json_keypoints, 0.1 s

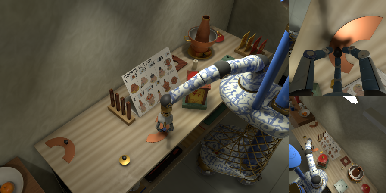R 272 574 32, 0 0 -100, 99 15 0, 28, tips 0 -23 146, 20 11 147, -18 10 147. Base. Camera -316 1326 1339, 48 -48 -73, -71 -71 0
{"arm": {"points": [271.8, 574.2, 152.1, 248.1, 570.7, 32.0, 295.8, 577.9, 32.1], "thumb": [0.0, -23.4, 146.4], "index": [19.6, 11.4, 146.7], "middle": [-17.5, 10.3, 146.9]}, "base": [0.0, 0.0, 0.000]}

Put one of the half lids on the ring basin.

{"arm": {"points": [272.3, 573.4, 149.8, 253.1, 570.7, 29.8, 291.9, 576.5, 29.9], "thumb": [0.0, -19.4, 146.4], "index": [15.1, 8.9, 146.7], "middle": [-12.5, 7.3, 146.9]}}
